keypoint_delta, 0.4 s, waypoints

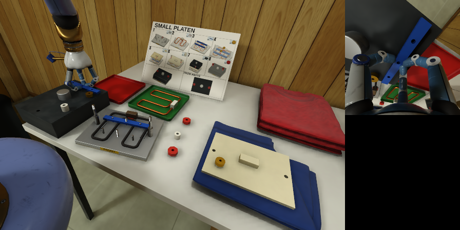R -327 353 625, 1 100 1, 44 -1 90, 11, tips 0 -23 132, 7 6 131, -6 6 132. Camera 416, 4 60 80, 100 -7 0

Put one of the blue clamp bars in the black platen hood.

R501500500498501496502500504t500498500i502501500m499501500
